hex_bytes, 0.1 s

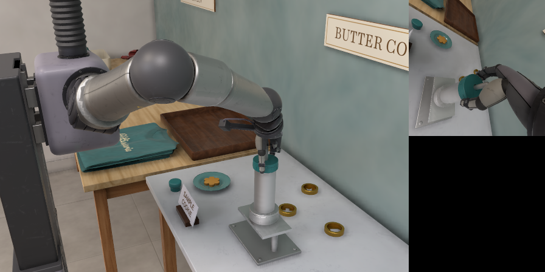R 130 463 886, 0 100 -1, 33 1 94, 54, tips 14 7 104, 20 73 105, 5 73 105, -9 36 47. Base. Camera 1488, -1 40 91, 100 3 0

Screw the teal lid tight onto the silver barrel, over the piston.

7F68017FD7F980282147B8027EB8008028157FF800816801800800800800800800
